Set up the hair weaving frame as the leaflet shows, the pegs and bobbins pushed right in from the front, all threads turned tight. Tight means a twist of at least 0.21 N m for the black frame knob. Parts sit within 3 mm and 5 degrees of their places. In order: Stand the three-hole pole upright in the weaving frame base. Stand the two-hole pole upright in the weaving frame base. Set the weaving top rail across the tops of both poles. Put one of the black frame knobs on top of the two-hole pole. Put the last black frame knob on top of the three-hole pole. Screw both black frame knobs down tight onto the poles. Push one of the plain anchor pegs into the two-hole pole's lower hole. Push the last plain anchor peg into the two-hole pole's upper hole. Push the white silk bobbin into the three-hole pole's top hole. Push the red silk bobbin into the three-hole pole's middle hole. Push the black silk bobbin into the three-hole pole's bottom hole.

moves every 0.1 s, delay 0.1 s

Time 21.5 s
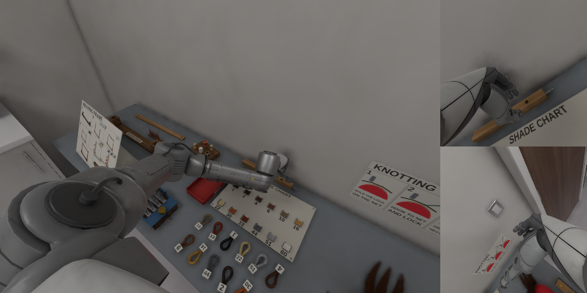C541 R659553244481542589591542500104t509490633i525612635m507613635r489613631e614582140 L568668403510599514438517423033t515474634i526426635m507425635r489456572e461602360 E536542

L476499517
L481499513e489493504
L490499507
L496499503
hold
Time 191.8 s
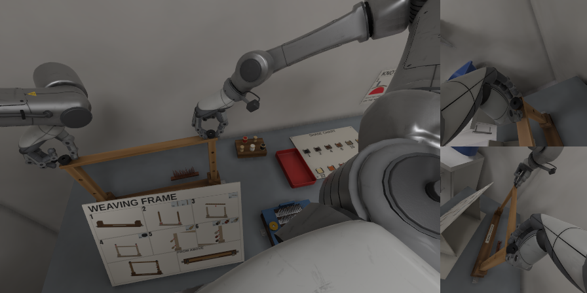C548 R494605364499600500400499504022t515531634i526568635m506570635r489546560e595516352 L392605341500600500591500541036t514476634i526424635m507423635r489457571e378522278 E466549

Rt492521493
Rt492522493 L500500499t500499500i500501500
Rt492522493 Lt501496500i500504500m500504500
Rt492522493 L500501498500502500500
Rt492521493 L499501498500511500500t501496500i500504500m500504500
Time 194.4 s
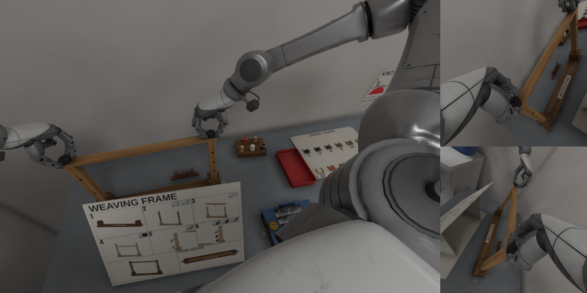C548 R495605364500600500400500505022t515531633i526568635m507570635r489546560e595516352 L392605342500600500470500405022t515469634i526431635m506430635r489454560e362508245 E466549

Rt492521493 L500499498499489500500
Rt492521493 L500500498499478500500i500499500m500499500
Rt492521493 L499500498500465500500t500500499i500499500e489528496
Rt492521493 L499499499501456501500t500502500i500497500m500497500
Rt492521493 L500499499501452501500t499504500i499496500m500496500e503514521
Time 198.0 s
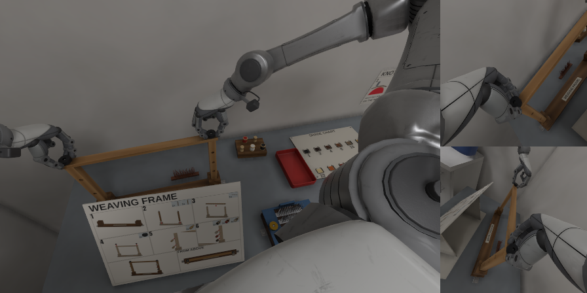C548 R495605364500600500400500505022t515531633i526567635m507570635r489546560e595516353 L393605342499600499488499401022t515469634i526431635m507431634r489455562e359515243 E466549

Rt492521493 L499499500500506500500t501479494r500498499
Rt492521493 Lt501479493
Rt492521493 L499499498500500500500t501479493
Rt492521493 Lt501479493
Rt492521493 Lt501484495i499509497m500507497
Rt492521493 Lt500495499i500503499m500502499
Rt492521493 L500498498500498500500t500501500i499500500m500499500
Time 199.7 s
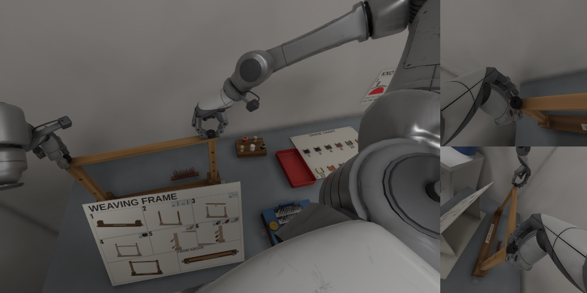C548 R495605364500600500400500505022t515531633i526568635m507570635r489546560e595516352 L392605342501600500571500430035t514475634i526424635m506424635r489456568e362521255 E466549

Rt492521493 L500500498499482501500
Rt492521493
Rt492521493 L500500498499499500500
Rt492521493
Rt492521493
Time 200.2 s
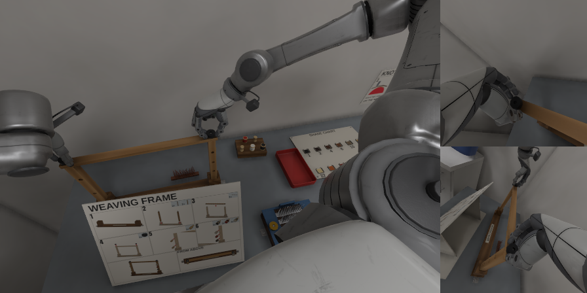C548 R494605364500600500400500505022t515531633i526568635m507570635r489546560e595516352 L392605341500600500589500454036t514475634i526424635m507423635r489456571e366520262 E466549

Rt492521493 Lt500498500i500502500m500501500
Rt492521493 Lt501495500i500505500m500505500
Rt492521493 L499500499500502500500i500505500
Rt492521493 L499500499500512500500t501496500i500505500m500505500
Rt492521493 L499500498500524500500t500499500i500504500m500505500
Rt492521493 L499500498500537500500t500494499i499503499m500502499e485503472
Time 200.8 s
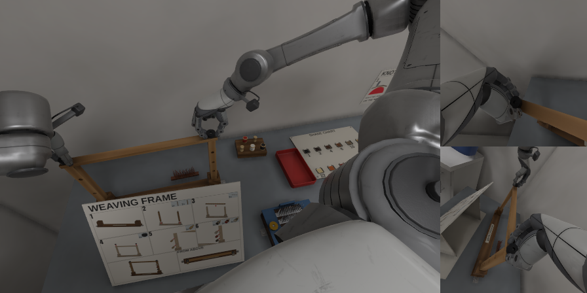C548 R494605364500600500400500505022t515531633i526568635m507570635r489546560e595516352 L392605342500600500585500447026t515471634i526429636m507428635r489456571e365520260 E466549

Rt492521493 L499500498500546499500t501485496i499506498m499504498r500500497
Rt492521493 L500500497500551499500t502477493i498510497m499507497e486500465
Rt492521493 L500500498501551499500t502479493i498510497m500508497r500500497
Rt492521493 L500500498501546499500t501479493i498512496m500510496r500500497e498489484
Rt492521493 L499499498501538498500t501480494m500510497r500500497
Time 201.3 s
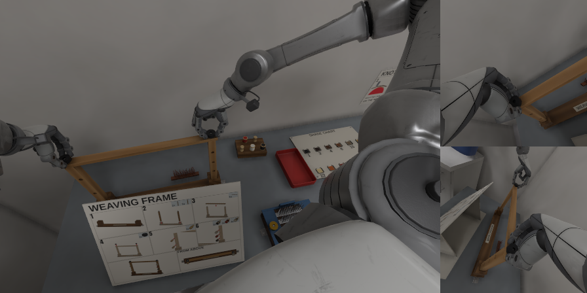C548 R495605364500600500400500505022t515531633i526568635m507570635r489546560e595516353 L393605342499600499519499402021t516468634i525430635m506430634r489456568e358520245 E466549

Rt492521493 L499499499501522499500t501480494r500500497
Rt492521493 Lt501480494m500509497r500499497
Rt492521493 L500499498t501480493r500499497
Rt492521493 Lt501480493r500499497
Rt492521493 Lt501480493r500499498
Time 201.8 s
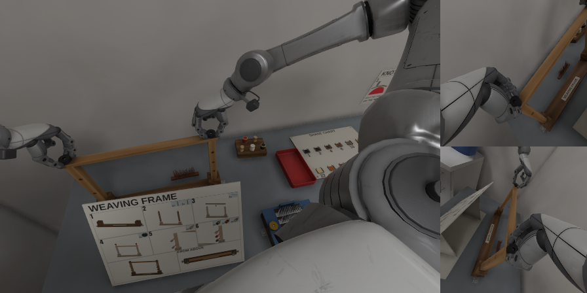C548 R494605364500600500400500505022t515531633i526568635m507570635r489546560e595516352 L392605342499600500483500401021t516468634i526430635m507431635r489456563e359515242 E466549

Rt492521493 Lt501480493
Rt492521493 Lt500480494r500498499
Rt492521493 L501499498t500480494
Rt492521493 Lt500480494
Rt492521493 Lt500480493
Rt492521493 Lt500480493
Rt492521493 Lt500480493
Rt496511497i500498500m500494498 L500498498t500490497i499506498m500505498
Rt500499500i500499500m500499500 Lt500500501i500501500m500501500
R499498499501494499500i500501500m500501500 L501498498500494500500t500501500i500499500m500499500
R500499498501483499500 L500498498500483500500
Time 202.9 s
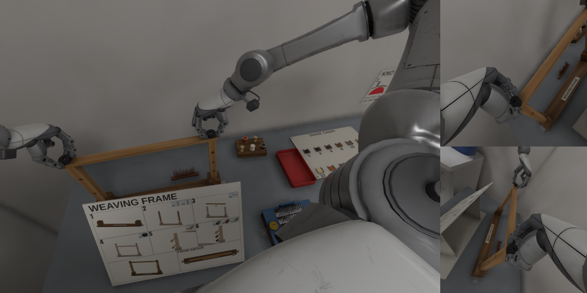C548 R495605364500600500400500505023t515530634i527568635m507570635r489546560e595516352 L393605341499600500484500401023t515469634i526429635m507430635r489453560e359515242 E466549

R500499499500471499500t500501500i500502500m500501500 L500499498500470500500t500500499i500499500m500499500e497515505
R500500499500460500500t500500499i500502500m500502500 L500499499500458500500t500501500
R500500499500453500500t500497500i500505500m500504500 L500499500500454500500t499505500i500496500m500496500
R500500499499452500500t499496500i500504500 L500500500500458501500i499495499m500495499r500502505e510503530
R499499498499451499500 L500500499500470501500i500496500m500496500
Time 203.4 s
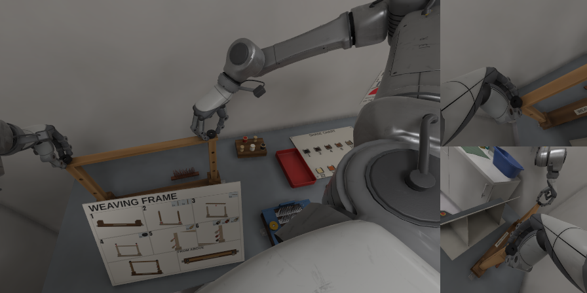C548 R495605364500600501413501450029t515527633i527571635m507573635r489546560e591523358 L392605342500600500542500409028t515471634i526427635m507427635r489453560e358521247 E466549

R499499497500451499500t500499500i500502500m500501500r500498504 L500499498500486501500i500499500r500501506
R498499497500452499500i499502500m500501500r500499506 Lr500501506
R499499497500451499500i499502500m500501500r500499506e452505517
R499499497500454499500r500499506 Lr500501503
R500499498500460499500r500499505 Lr500501502
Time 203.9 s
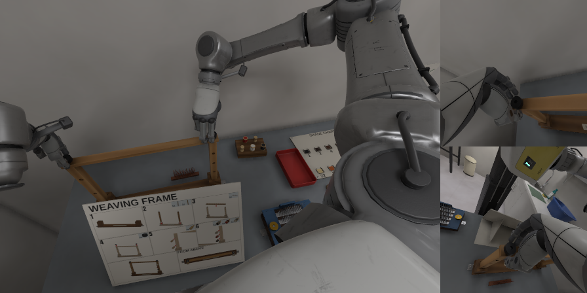C548 R495605364500600501485501401035t514525634i526575635m507576635r489545566e572528367 L393605341500600500565500424036t514475634i526423635m507423635r489456570e361521253 E466549

R500498498499472499500i500501500m500501500
R500498498499486499500r500500502
R500499498500496499500
hold
hold
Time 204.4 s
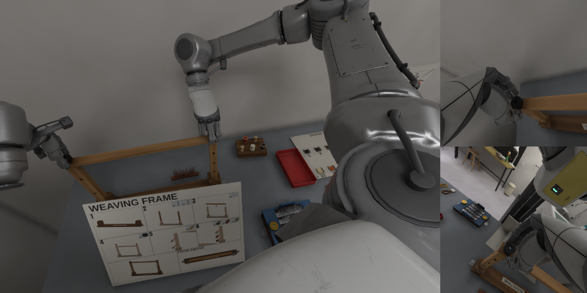C548 R495605364500600500527500404036t514525634i526577635m507577635r489544571e562528370 L393605341500600500565500424036t514475634i526423635m507423635r489457571e361521253 E466549

hold
R501499499m500499500 L501499499t500499500i500501500m500502500
R502500499t501504500i500497500m500496500 L503499500t501496500i500504500m500505500
Rm500496500 Lm500505500
R501500499i500497500m500496500 L501500499i500504500m500505500
R500499499t500502501i500497501m500496501 Lt500497500i500504500m500505500
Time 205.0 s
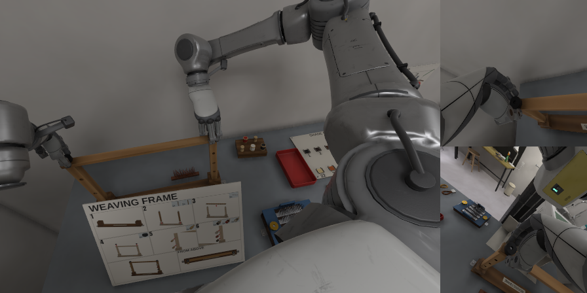C548 R495605364500600500527500404030t515528634i526574635m507574635r489544571e562528370 L394605342500600500565500424029t515472634i526426635m507427635r489457571e362521253 E466549

Rt500502501i500497501m500496501 L500499498i500504501m500501500
Rt500503500i500495500m500495500 L500499498t500502500i500504500
R500500499500502500500t501505500i500498500m500494500 L500500498500502500500
R500500499500514500500t501506499i499496499m500496499 L500501498500514500500t501488497i499506498m500507497r500500499
R501500499500528500500t502518495i498490497m499492496r500500498 L501500498500528500500t502478494i498510497m500512496r500500497e492500481
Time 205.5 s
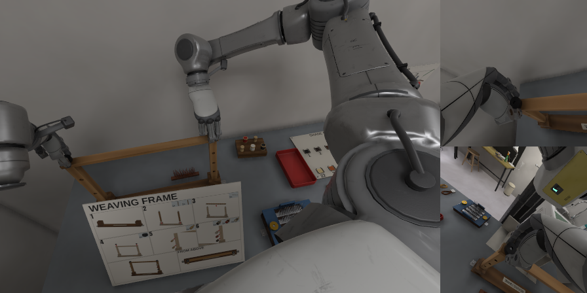C548 R495605364500600500526500403024t515530635i526571636m507569636r489544571e562528370 L393605342500600500564500423026t515472634i526431636m507429636r489457571e361521253 E466549

R501500499500534500500t503529489i498484495m499486493r500500497 L501499498500534499500t502480495m500510497
R501499499500533500500t503532487i498483494m499484492r500500497e524497493 L501499498501533499500t502479494i498512496m500511496r500500497
R501499500500521501500t503531488i497481494r500500497 L500499498501521500500t502476492i498514495m499512495r500500497
Rt503530488r500500497 Lt502472490i498515494m499513494r500500497
Rt503530488r500500497 Lt503470489i498517494m499514494r500500497
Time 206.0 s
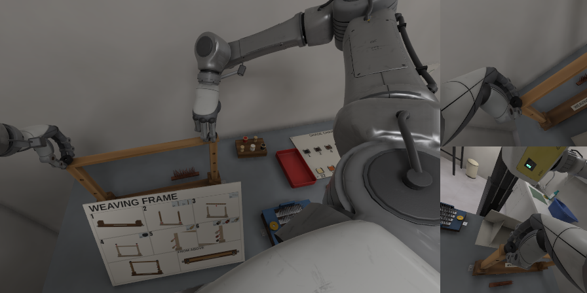C548 R495606364501600500477500403019t516533634i528570636m507567635r489544568e573528367 L394605341499600500519500402022t515469634i525431635m507432635r489457567e358520244 E466549

Rt503530488r500500497 Lt503470489r500499497
Rt503530488i495481493r500501497 L501499499t502470489r500499497
R501499499501503500500t503530488r500501497 L501499499500502500500t502470489r500499497
R501499499501512500500t503530488m499486494 L501499499500511500500t502470489r500499498
R501499499500520500500t503530488r500501498 L501499498500520500500t502470489
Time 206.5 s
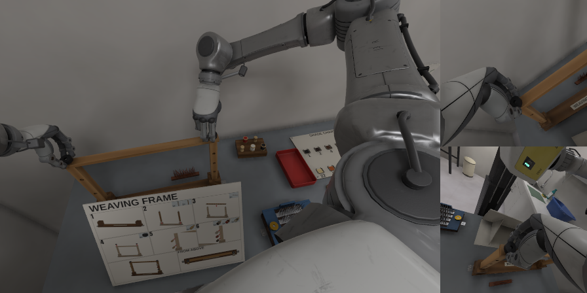C548 R495606364500600500476500403019t516533634i527570636m507566635r489544563e574528366 L394605341499600500518500402021t515469634i526431635m506432635r489456563e358520243 E466549

R501499499500524500500t503531488 L501499498500524499500t502474490i497515495m500512495r500499499e504486499
R501499499500523501500t503531488r500501499 L501500499500522499500t501480493i498512496m501509496r500499499
R501499499500515501500t503531488r500501499 L501499499500514500500t501480493r500499499
R501499499500507500500t503531487 L501499499500506500500t500479493
Rt503531487 Lt501477493m500510496
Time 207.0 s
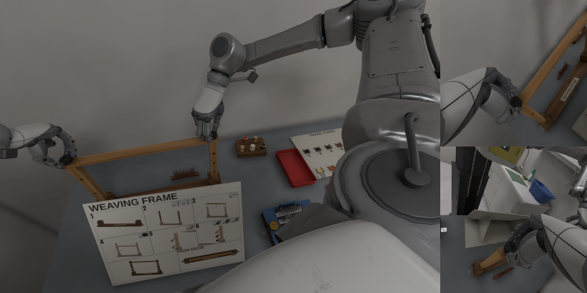C548 R495605364500600500443500418019t516533634i527570636m507566635r489546560e582527363 L393605341500600500482500402022t515469634i526431635m507432635r489454560e359514243 E466549

Rt503531487 Lt501474491i498514495m499512495
R501499499t503531487 Lt502471490i497516495m499513495
Rt503531487i496480493 Lt502470489
Rt503530488 Lt502470489
Rt502530488 Lt502470489i498517494m500513494
Rt501516495i498490497m500493497 Lt500484495i499509497m500507497
R502498498t500501500i500500501m500499500 L500498499t500500499i499500500m500501500
R502497498t500499500i500501500m500501500 Lt500501500i499499500m500499500
